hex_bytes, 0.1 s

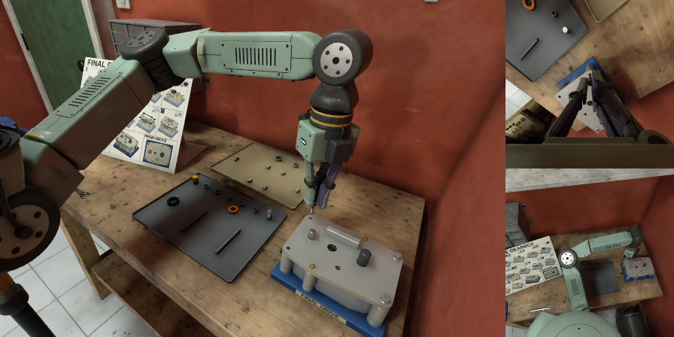R 128 302 382, 0 100 0, 95 0 30, 6. Base. Camera 432, 2 54 84, 100 -4 0

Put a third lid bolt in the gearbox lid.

7FD8038238017FF7DEFF1800800800
